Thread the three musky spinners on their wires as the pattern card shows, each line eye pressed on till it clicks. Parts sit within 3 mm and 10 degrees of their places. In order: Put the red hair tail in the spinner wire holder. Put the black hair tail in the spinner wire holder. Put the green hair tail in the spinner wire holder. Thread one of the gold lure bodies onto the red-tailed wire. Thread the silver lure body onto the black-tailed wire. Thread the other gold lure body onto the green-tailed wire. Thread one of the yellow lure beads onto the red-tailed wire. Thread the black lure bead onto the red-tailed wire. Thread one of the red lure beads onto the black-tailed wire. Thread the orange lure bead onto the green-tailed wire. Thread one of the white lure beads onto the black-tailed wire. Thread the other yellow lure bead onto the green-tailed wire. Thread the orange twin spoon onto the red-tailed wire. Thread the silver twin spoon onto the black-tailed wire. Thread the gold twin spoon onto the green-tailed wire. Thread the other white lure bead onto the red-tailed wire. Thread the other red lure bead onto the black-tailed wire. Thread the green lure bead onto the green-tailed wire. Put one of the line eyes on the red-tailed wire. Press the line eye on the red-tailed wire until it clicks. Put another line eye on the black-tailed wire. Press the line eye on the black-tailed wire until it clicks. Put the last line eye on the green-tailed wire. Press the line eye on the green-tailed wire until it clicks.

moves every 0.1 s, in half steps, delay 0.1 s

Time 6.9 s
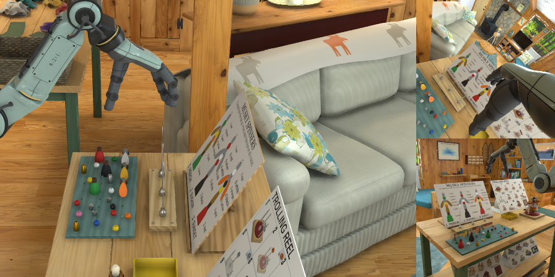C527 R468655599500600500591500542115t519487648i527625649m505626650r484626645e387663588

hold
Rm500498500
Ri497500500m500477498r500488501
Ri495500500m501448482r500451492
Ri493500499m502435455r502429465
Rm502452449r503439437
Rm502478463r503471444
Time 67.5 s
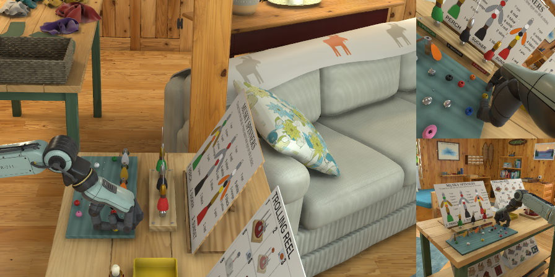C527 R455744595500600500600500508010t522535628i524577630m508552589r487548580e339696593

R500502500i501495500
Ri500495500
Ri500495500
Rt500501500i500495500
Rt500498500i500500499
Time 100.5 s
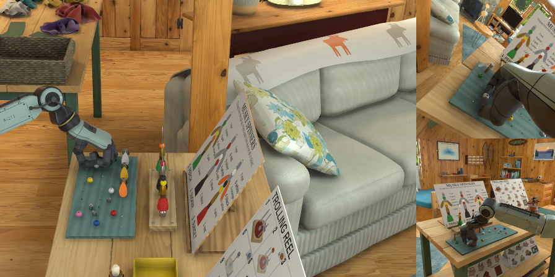C527 R431744673501600500600499508004t522538629i524570631m508552589r487549579e332696614

R500488500t501504499i501497499
R504474498m500500496r500500496
R516460487m500500496
R530448475t500503499i500497499r500501497
R547442464500500503500
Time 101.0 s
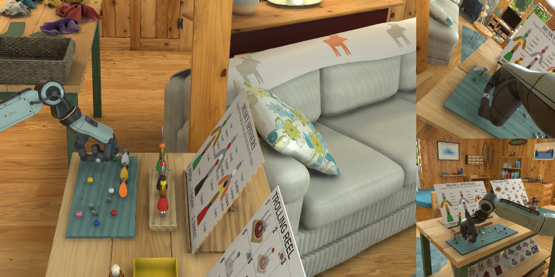C527 R434736671501600500600499508003t522539629i525569631m508552582r487549574e335695615

R562438455
R569440450
R569442450
R567442449
R568442447
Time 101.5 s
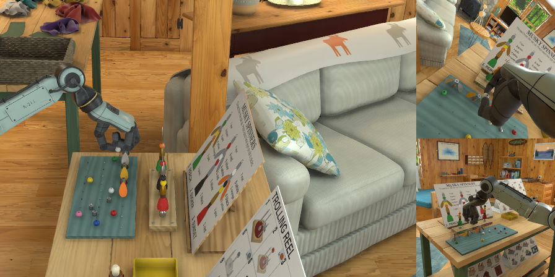C527 R452720657500600501600500508003t522539628i524569631m508552582r487550572e349690615

R568444447
R570444449
R570444449498502499500
R567444449
R565446452
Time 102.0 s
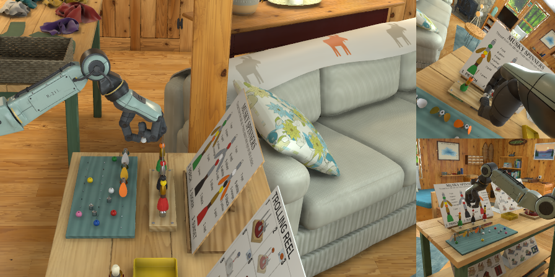C527 R471704643500600500600500507003t522539628i524569631m508552582r487550572e366681613

R558452457
R543464466
R529476477
R513488490
hold
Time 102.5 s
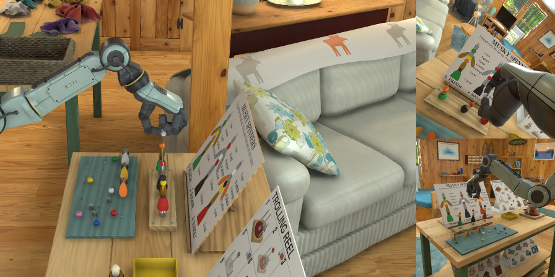C527 R482696635500600500600500507003t522539628i524569631m508552582r487550572e375674611

hold
hold
hold
R499514502501500493500
R499528502502500488500
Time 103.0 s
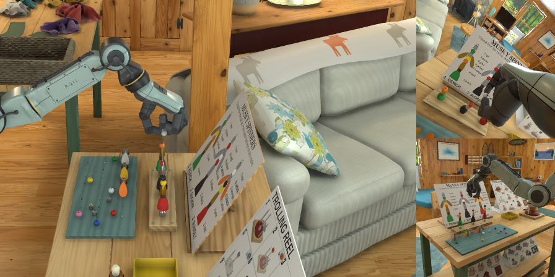C527 R482697635502600500600498507003t522539628i524569631m508552582r487550572e374675611

R497532500500500490500
R497526500502500491500
R499526502
R500528500
R500540500
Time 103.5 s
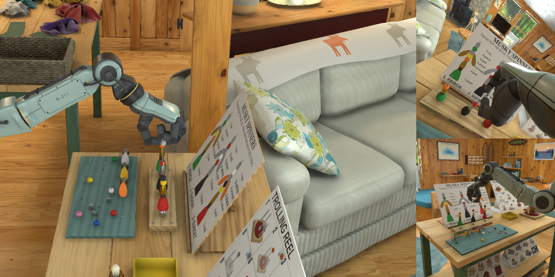C527 R481705635508600501599492507003t522539628i524569631m508552582r487550572e368680610

R500550500t500502500i500498499
R500548500t500501500i500499500
R500536500t500499500i500501500
R498520499
Ri500501500
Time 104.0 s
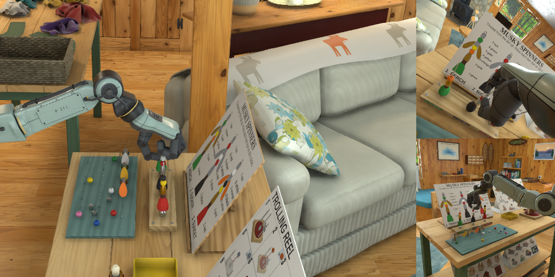C527 R481715635508600501599492507004t522538629i524570631m508552582r487550572e366682609

Rt500499500i500501500
Rt500496500i499504500
Rt500492501i499510499m500500502r500499502
Rt500495500i499508499m500500505r500499505
Rt500499500m500500506r500499506
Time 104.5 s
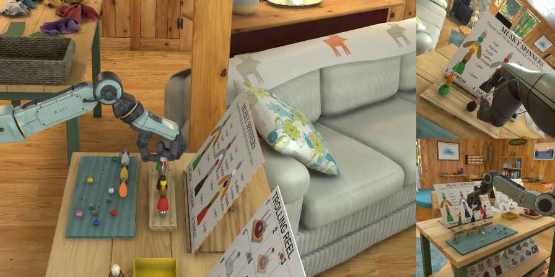C527 R481715635508600501599492507015t522531629i523578630m508552584r487549574e366682609

R500496500m499500505
R500482500t500502500r500500503
R500464500i500499500m500500502
R500442500
R499428502
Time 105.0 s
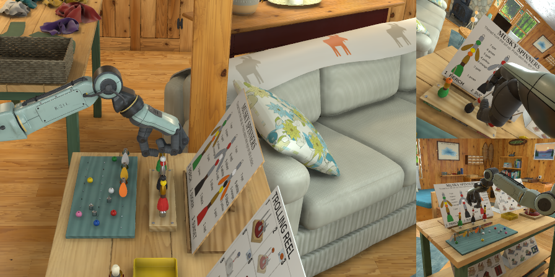C527 R481710635508600501599492507013t522533629i523579630m508552589r487548580e366681609

R495436503499504502500
R485458509499510502500
R464490519500518503500
R442516530499524504500
R430536533499530504500
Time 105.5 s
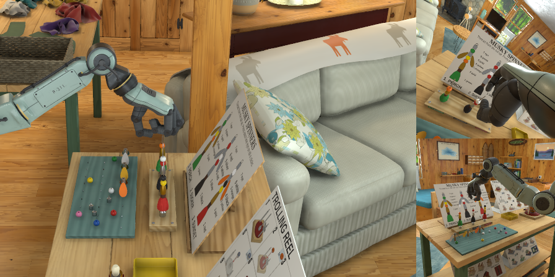C527 R474700639507600500600493495013t522534629i523578630m508552589r487548580e365682613

R426544530499534504500
R426554525501534506500
R426558522501534506500
R421562521501532506500
R420564520499530504500
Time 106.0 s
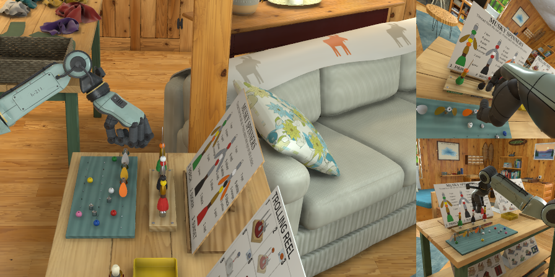C527 R453714646503600500593497464013t522534629i523578630m508552589r487548580e350690617

R420564520499528504500
R422562520502526504500
R432556517502520504500
R442548515500514503500
R456536510500510503500
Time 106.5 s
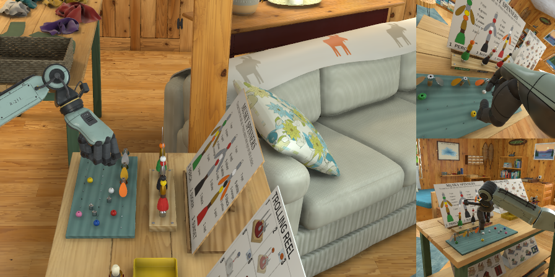C527 R433730651501600500583499444013t522534629i523578630m508552589r487548580e337695616

R468526508500506503500
R483514505
hold
hold
hold
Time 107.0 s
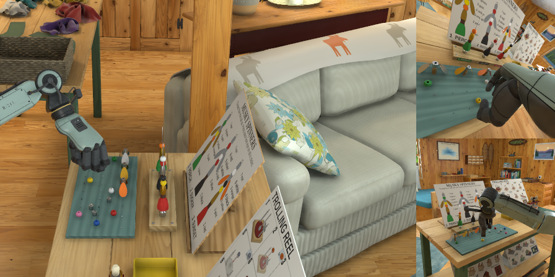C527 R429733652500600500582500442013t522534629i523578630m508552589r487548580e334695616

hold
R498518499
R500538497500502500500
R500544497
R500538500
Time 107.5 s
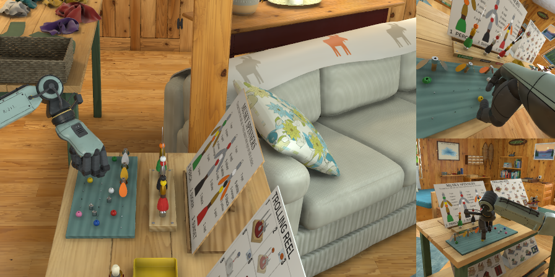C527 R429739651500600500581500442013t522534629i523578630m508552589r487548580e334696615

R500528500
R500516500t500501500i500498500
R498510499t500504500i500495500
hold
R500502500t500504499i500495500
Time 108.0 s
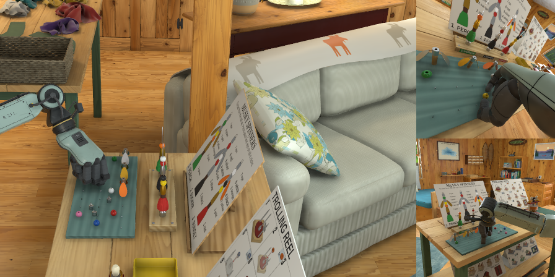C527 R429744651500600500581500441008t522536629i524575630m508552589r487548580e333696614

Ri500495500
Rt500502500i500495500
Rt500502500i500495500
Rt500498500i500499500
Rt500500499i500499499m500500498r500500498
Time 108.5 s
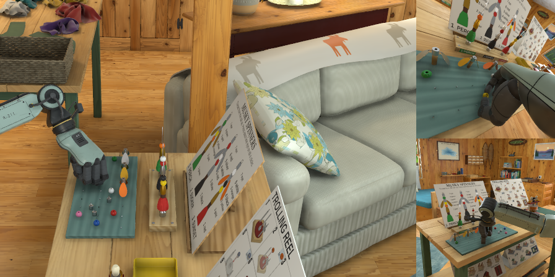C527 R429744651500600500581500441004t522538629i524570631m508552589r487548580e333696614

R500498500m500500496r500500496
R500486500t501504499i501497499
R503472500500496500500t501503499m500500496r500500496
R514452501500490500500m500500496
R530436504499484502500t500503499r500501497
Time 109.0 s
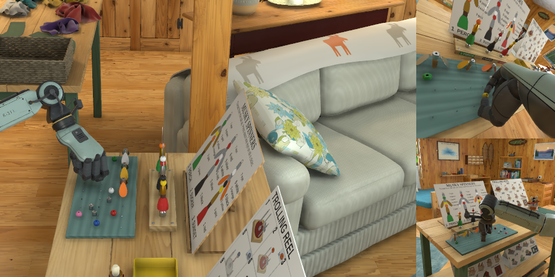C527 R430738652500600500583500444003t522539628i525569631m508552584r487549574e334696615

R548424508499478502500m500500497
R564420510500472500500
R571420511500470500500
R574422511500468500500
R574424511501466498500
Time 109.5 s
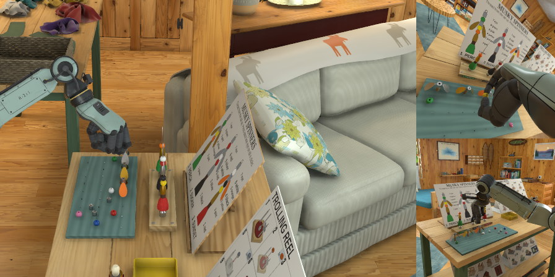C527 R447717654499600500595501468003t522539628i525569631m508552581r487550573e348690619

R575426512501466498500
R580432513501466498500
R584438514501468498500
R585450515501472498500
R583462515501476498500
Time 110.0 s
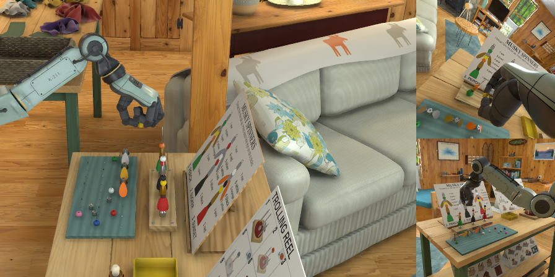C527 R469700658499600500600501499003t522539628i525569631m508552581r487550573e368677622

R564476513501484498500
R542486508501492498500
R519494505
hold
R497502500501500498500
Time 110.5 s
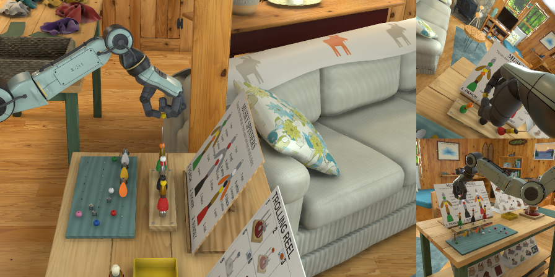C527 R480696660500600500600500507003t522539628i525569631m508552581r487550573e376670623

hold
R501500498
hold
R500500500
hold
R499502502
R499514502499500492500
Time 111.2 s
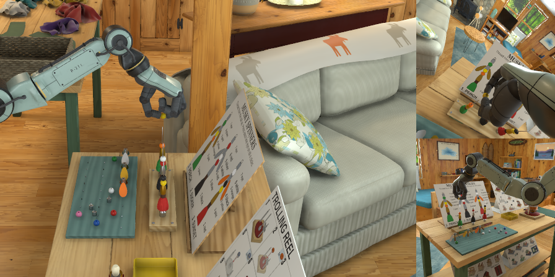C527 R480696660500600500600500507003t522539628i525569631m508552581r487550573e376670623

R497528500499500486500
R496532499500500487500t502502499
R497526500502500488500
R499526502
R500530500
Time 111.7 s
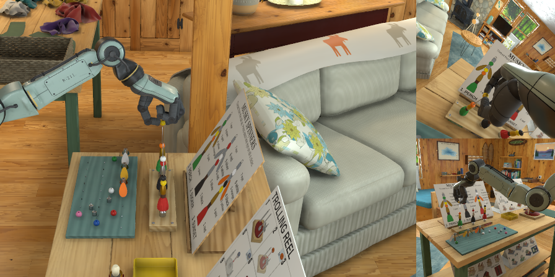C527 R479703660510600500599490507003t523539628i525569631m508552581r487550573e369677621

R500540500
R500550500i500498499
R500548500t500501500i500499500
R500536500t500499500i500501500
R497518500
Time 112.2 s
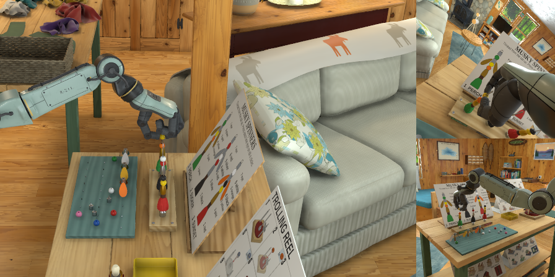C527 R479714660510600500599490507003t523538628i525569631m508552581r487550573e367679620

Rt500499500i500501500
R500500500t500499500i500501500
Rt500497500i500503500
Rt500494501i499508500m500500503r500500502
Rt500496500m500500505r500499504
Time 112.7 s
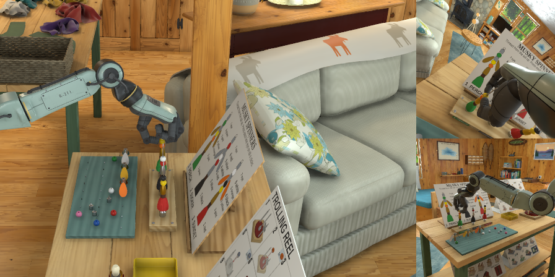C527 R479715660510599500599490507007t523536628i525572631m508552581r487550573e366679620

Rt499498500m500500506r500499505
R500496500t499501500m500500505r500499505
R500484500
R500466500m500500502
R500446500
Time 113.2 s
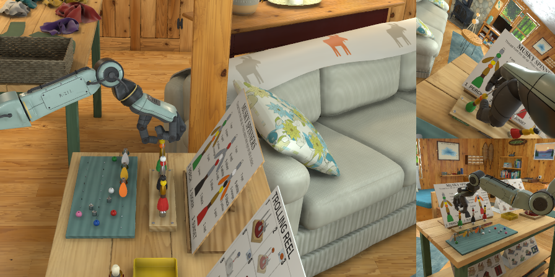C527 R479713660510599500599490507013t522533629i524579631m508552588r487548579e367678621

R500434500
R500442500
R500460500
R500480500
hold
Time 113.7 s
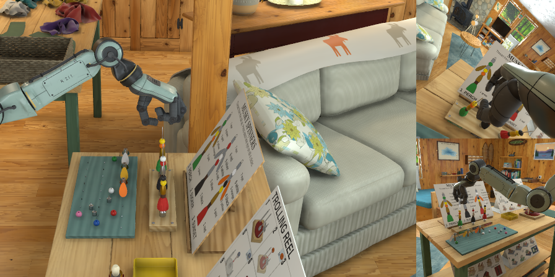C527 R479699660510599500599490507013t522533629i524579631m508552589r487548579e370676622

hold
Ri499500500
Rt500497505i498505506
Rt500485515i496519516
Rt501468520i496535518
Rt499461514i499535511
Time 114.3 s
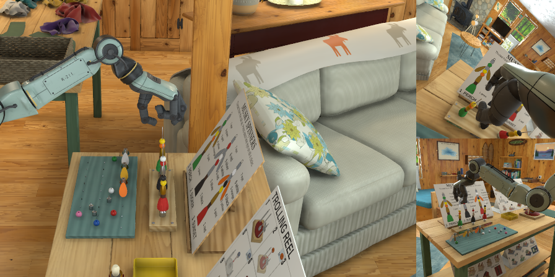C527 R479699660510599500599490507037t523519644i519599647m508552589r487548579e370676622

Rt499469504i500526501
Rt497484498i501512498
Rt498493498
Rt498497499
hold
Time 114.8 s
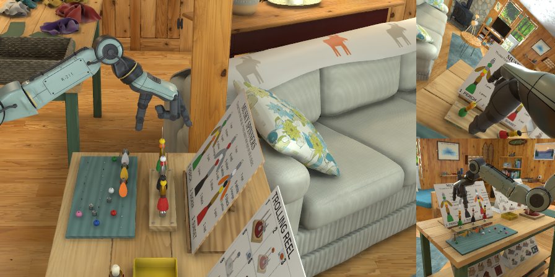C527 R479699660510599500599490507083t519487647i520625648m508552589r487548579e370676622

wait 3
R489508491t500508502i500492502
R475520480500500503500t500511502i500489502
R459536464501500506500t500514501i500487501
R448546453502500507500t500512500i500489500
R441554449502500507500t500509500i500490500
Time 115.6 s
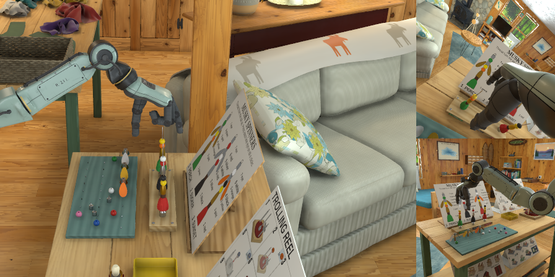C527 R473705654508600501599492507063t520500649i520612650m508552589r487548579e362683617

R437556451502500510500t500509500i500490500
R440552457502500510500t500510500i500489500
R449544461501498508500t500510500i500489500
R460534470t500510500i500489500
R474524479t500509500i500489500
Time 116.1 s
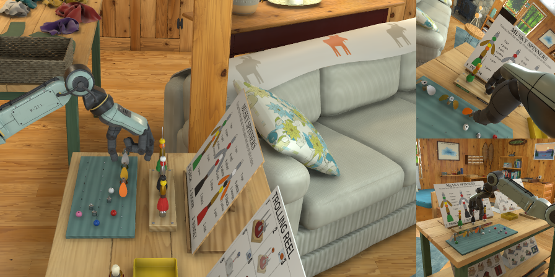C527 R457718642501600503600499507041t519514649i520596650m508552589r487548579e348692609

R488512490t500509500i500489500
R497502497t500509500i500494500
Rt500510500i500494500
Rt500511500i500494500
Rt500504500i500494500
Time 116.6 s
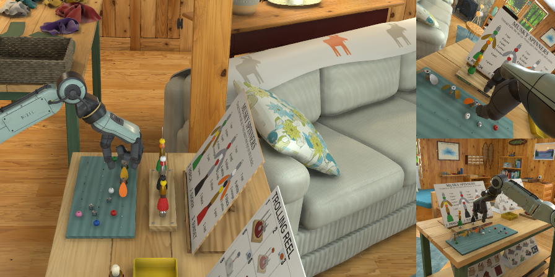C527 R454721640500600503600499508021t519528649i520583650m508552589r487548579e347692608

Rt500504500
Rt500503499i501496499
Rt500505499i501494499m500500497r500501497
Rt500502500i500499500m499500501r500500501
Ri500502500r500500501
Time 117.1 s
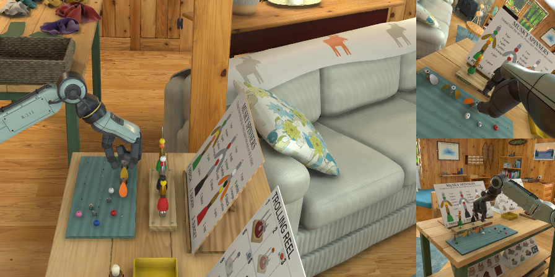C527 R454721640500600502600499508010t520535648i521576650m508552588r487548579e347692608

hold
hold
R500520500502500501500
R500540500
R498544499
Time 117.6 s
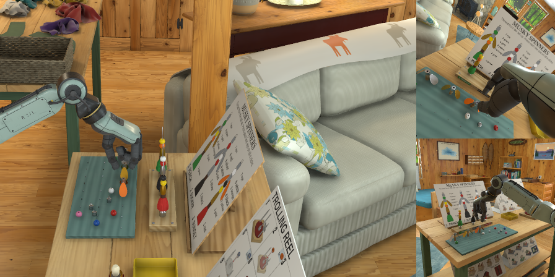C527 R454724640500600503600500508011t519535649i521578650m507552590r487548580e346693607

R500538500
R500526500
R500516500t500503500
R500510500t500506500i500497501
hold
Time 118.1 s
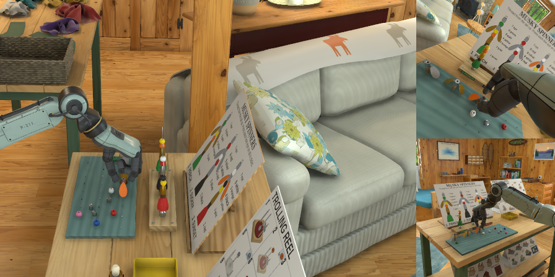C527 R454731640500600503600500508010t520536649i521578650m508552590r487548580e344694607

R500502500t500506500i500496500
R500502500t500505500i500494500
Rt500505500i500494500
R500500500t500500499i501494500
Rt500499499i501493499
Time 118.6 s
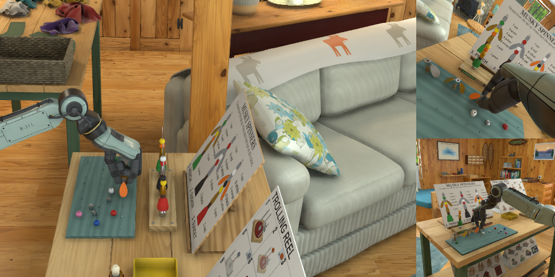C527 R454732640500600503600500508000t520542650i521571651m507552590r487548580e344694607

Rt500506498i501496498m500500499
R500498500t501511498i501494498m501500497r500500497
R500486500t501513497m501500496r500500496
R500470500t501510498i501493498m500500496
R504452495t501508498m500500496r500500496
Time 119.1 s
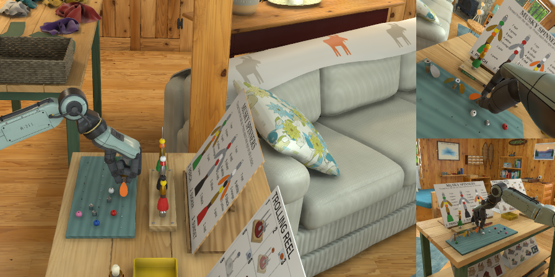C527 R454730640500600503600500508000t519544649i522570651m508552587r487549577e345693607

R511438486t501507498i501491497m500500496
R525428466m500500496r500500497
R540428445500502503500m500500496r500501497
R548428434
R550432432m500500496r500501497
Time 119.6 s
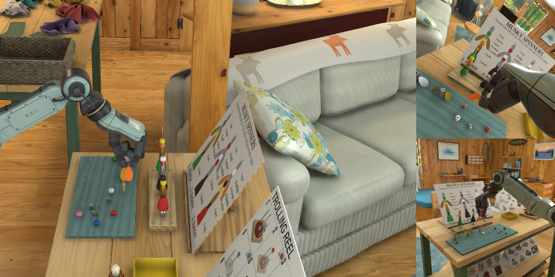C527 R459714633500600503600500507000t519544649i522569650m508553581r487549572e352690606

R548430434
R549428437t502508498m500501497r500501498
R557438443
R563452454
R555470470498498499500
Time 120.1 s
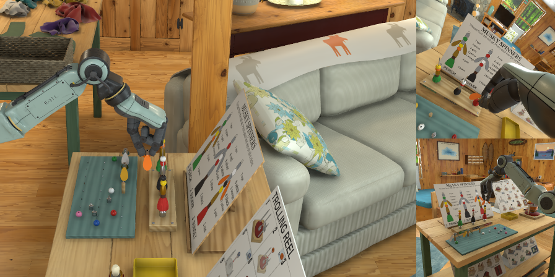C527 R473696615499600504600501507000t520543649i522569650m508553577r487550569e369680601

R541486484
R521496496
R506498499
hold
hold
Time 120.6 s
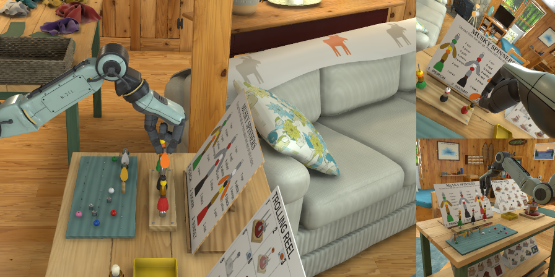C527 R483691611499600503600501508000t520543649i522569650m508554577r487551569e377674599

hold
hold
hold
R499512502500504500500
R497524500500506500500
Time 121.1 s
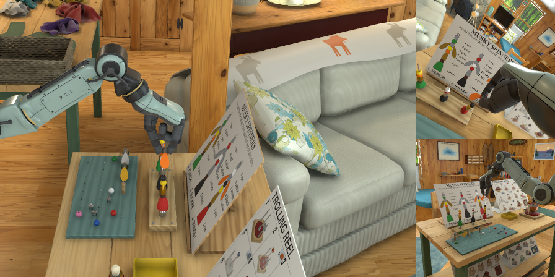C527 R483692611499600503600500508000t520543649i522569650m508554577r487551569e377674599

R497530500500506500500
R499526502
R499524502500502500500
R500522500
R500530500
